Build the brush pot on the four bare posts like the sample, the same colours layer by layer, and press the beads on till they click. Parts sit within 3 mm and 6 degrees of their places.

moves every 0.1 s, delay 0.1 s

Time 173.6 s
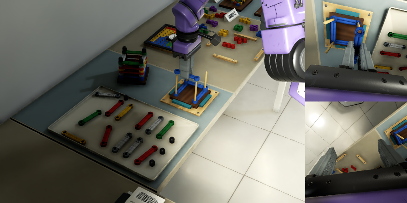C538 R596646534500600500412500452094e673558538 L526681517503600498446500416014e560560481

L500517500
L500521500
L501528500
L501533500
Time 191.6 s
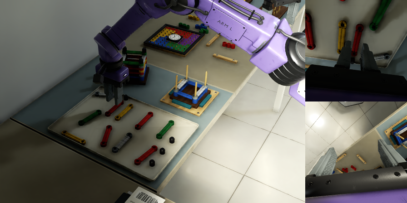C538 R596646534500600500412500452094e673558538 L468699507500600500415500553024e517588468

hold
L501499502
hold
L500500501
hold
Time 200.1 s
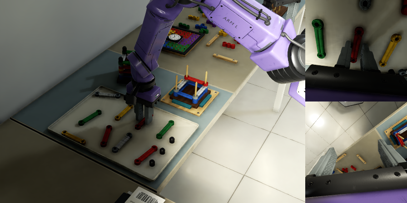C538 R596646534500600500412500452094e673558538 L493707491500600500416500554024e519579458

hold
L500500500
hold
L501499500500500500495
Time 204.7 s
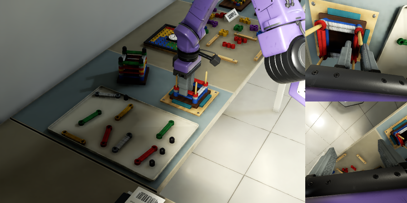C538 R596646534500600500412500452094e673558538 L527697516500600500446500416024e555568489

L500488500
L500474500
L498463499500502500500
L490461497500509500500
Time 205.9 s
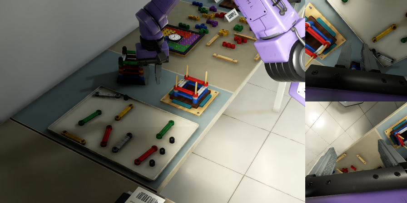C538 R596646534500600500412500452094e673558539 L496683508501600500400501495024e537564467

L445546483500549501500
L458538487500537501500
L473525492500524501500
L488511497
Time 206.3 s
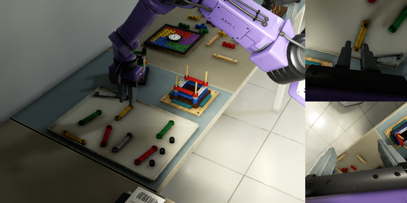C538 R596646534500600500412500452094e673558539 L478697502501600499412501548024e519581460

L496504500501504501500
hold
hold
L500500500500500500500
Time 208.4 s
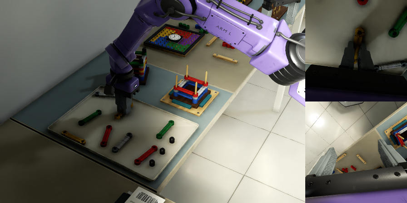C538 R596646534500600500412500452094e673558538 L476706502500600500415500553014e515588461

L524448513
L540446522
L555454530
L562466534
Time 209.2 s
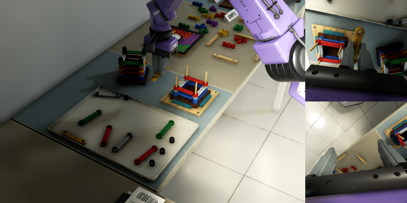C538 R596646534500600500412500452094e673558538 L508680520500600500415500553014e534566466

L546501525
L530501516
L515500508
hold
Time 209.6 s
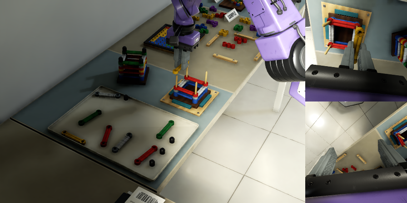C538 R596646534500600500412500452094e673558538 L523680529499600500416499554014e543564474

hold
hold
hold
L500502500
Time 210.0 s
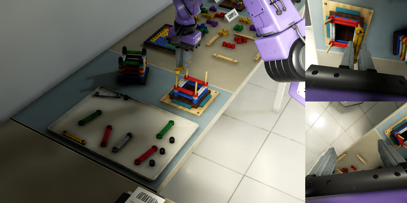C538 R596646534500600500412500452094e673558538 L524680529500600500416500554014e543564475

L499505500
L499509500
L499512500
L500516501
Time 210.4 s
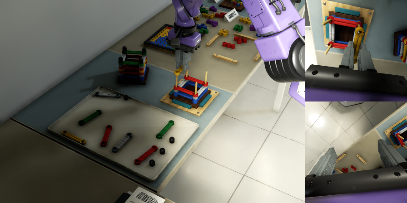C538 R596646534500600500412500452094e673558538 L524683529500600500416500554014e543565476

L500521500
L500524500
L500525500
L500519500
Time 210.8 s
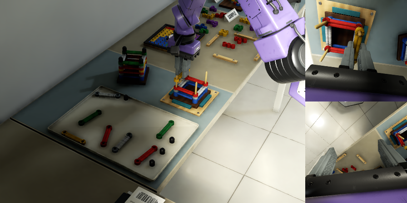C538 R596646534500600500412500452094e673558538 L524689529500600500416500554014e541569480

L500512500500500500510
L500505500
hold
hold
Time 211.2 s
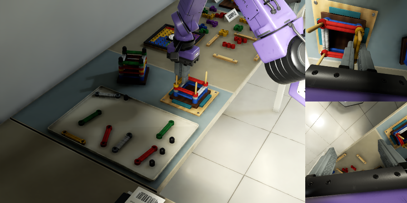C538 R596646534500600500412500452094e673558538 L524694529500600500416500554014e540572482

hold
hold
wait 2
L500495500
L500488500500500500496
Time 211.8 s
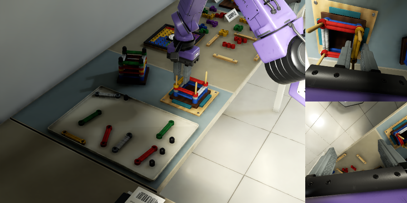C538 R596646534500600500412500452094e673558538 L524694529500600500416500554024e540572482

L500474500
L499464499500499500500
L491465493500494500500
L480474485500488500500
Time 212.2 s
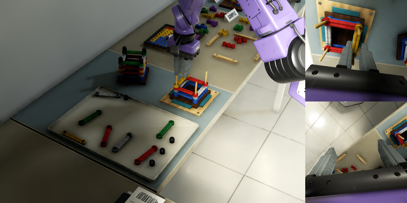C538 R596646534500600500412500452094e673558538 L524687529500600500416500554020e542567478

L463486475500480500500
L449495466500474499500
L441499460500469499500
L439500458500467500500
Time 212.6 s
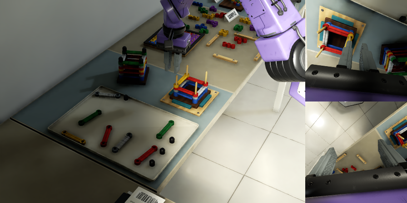C538 R596646534500600500412500452094e673558539 L513680522500600500406500535020e540564471

L439500458499467501500
L439500458499467501500
L439500458500467500500
L438500458500467500500
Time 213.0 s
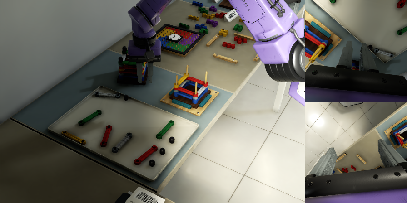C538 R596646534500600500412500452094e673558539 L491680506500600500400500494020e533566464

L438501457500467501500
L438504458499467501500
L439514458499467501500
L439527458499467501500
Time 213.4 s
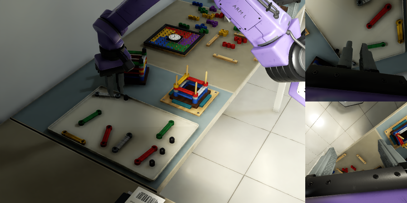C538 R596646534500600500412500452094e673558539 L469680491501600500411501455020e525572460

L440540459500468501500
L444546462500470501500
L457539471500477501500
L473526481500485501500
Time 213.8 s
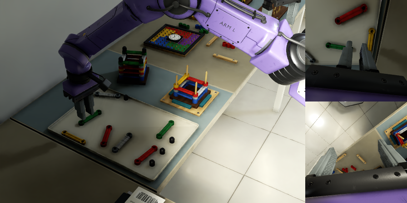C538 R596646534500600500412500452094e673558538 L448692477501600500435500424020e514589458

L487512492
L496504498
hold
hold
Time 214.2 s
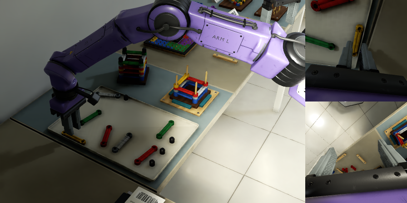C538 R596646534500600500412500452094e673558538 L440699471500600500446500416020e510599457

hold
hold
hold
hold
L501500501
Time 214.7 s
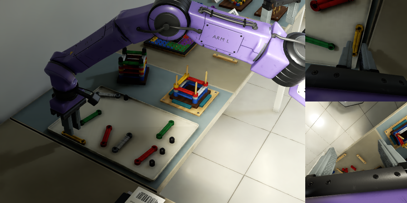C538 R596646534500600500412500452094e673558538 L440699471500600500446500416020e510599457

L500500501
L500500501
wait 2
L500505499
L499510498500499500500
L499514498
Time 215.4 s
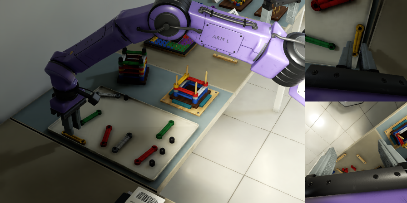C538 R596646534500600500412500452094e673558538 L440700472500600500446500416020e510599457

L499514500
L500511500
L500508500
hold
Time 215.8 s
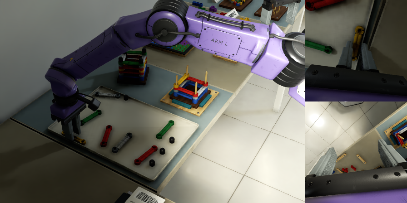C538 R596646534500600500412500452094e673558538 L440705471500600500447500415020e509603457

L501502500
L501501501
L502501503
L504500506
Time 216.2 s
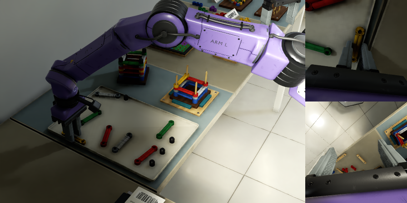C538 R596646534500600500412500452094e673558538 L440706471500600500447500415020e509604458

L505500507
L504499507
L503500505
L502502502
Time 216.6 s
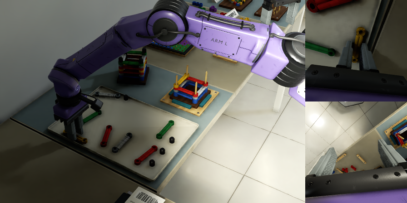C538 R596646534500600500412500452094e673558538 L441706473500600500447500415020e509603459

L501504500
hold
L500502500
L500501500
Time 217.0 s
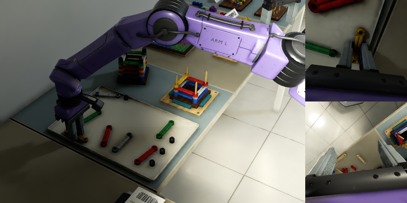C538 R596646534500600500412500452094e673558538 L442707474500600500447500415020e509604459

hold
hold
L500500500500500500491
hold
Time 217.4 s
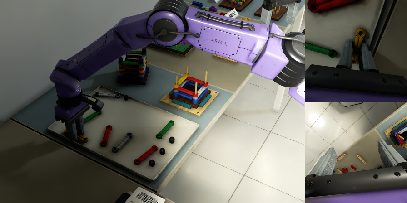C538 R596646534500600500412500452094e673558538 L442707474500600500447500415020e509604459

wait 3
L500499500500500500495
hold
hold
L500500500
L500499500
L500495500
L501488500
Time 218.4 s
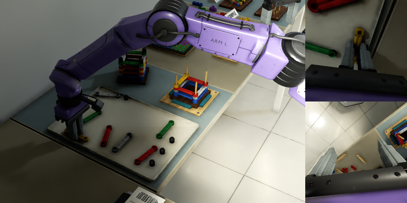C538 R596646534500600500412500452094e673558538 L442707474500600500447500415014e509604459

L503474501500502500500
L509459504500504500500
L524448512500511500500
L542445519500519500500
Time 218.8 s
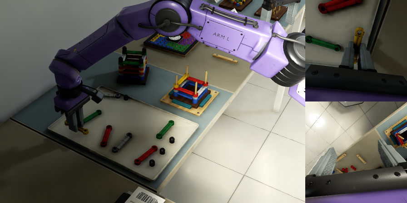C538 R596646534500600500412500452094e673558539 L443697475500600500444500417014e511597458

L557453525499526500500
L564465528499529499500
L567480530499531499500
L568491531500531499500
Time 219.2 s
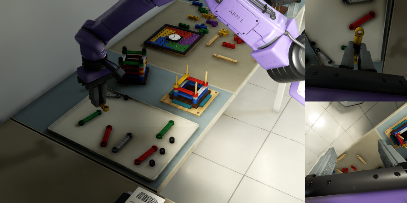C538 R596646534500600500412500452094e673558538 L463681484499600500422499438014e522576458

L568498531500532499500
L569500531500532499500
L569500531500532499500
L569500531500532499500
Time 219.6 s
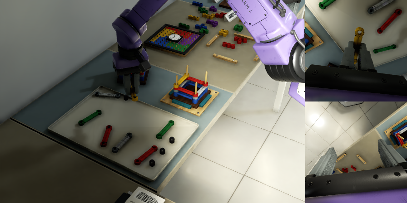C538 R596646534500600500412500452094e673558538 L487680495499600500404499472014e532565460

L569501531500532499500
L568501531500532499500
L568501531500531499500
L568500532500531499500
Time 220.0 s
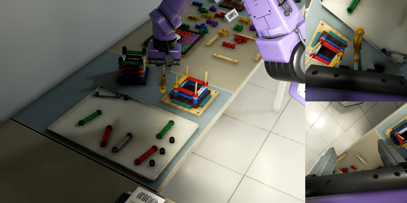C538 R596646534500600500412500452094e673558538 L511680506500600500401500511014e541560463

L567500531500531499500
L562500528500529499500
L548500521500522499500
L531500514500514499500
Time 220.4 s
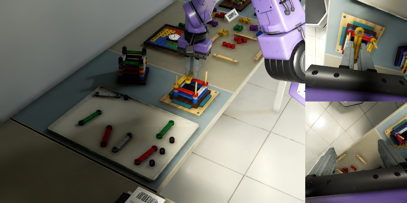C538 R596646534500600500412500452094e673558538 L533680517500600499411500546014e549558469

L515500507
L506501503501503500500
hold
hold
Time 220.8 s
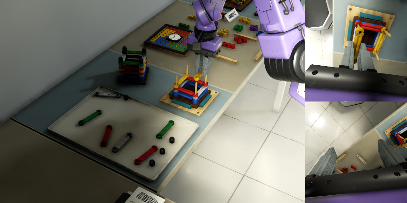C538 R596646534500600500412500452094e673558538 L539680519500600500415500553014e551558471

hold
L500501500
L500504500
L500508500
L500512500
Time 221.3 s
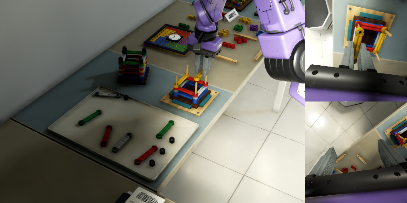C538 R596646534500600500412500452094e673558538 L539681519500600500416500554014e551558471

L500517500
L500521501
L500524500
L500525500
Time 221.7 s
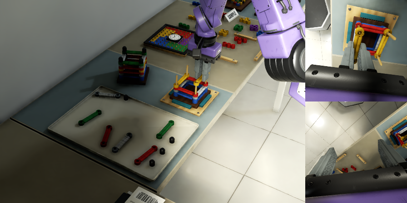C538 R596646534500600500412500452094e673558538 L539686519500600500416500554014e550561475

L501520500
L501512500500500500510
L501505500
hold
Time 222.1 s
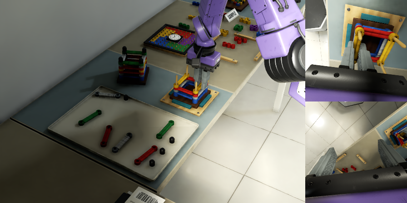C538 R596646534500600500412500452094e673558538 L539693520500600500416500554014e549565481

hold
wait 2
L500494500
L500487500
L499474499
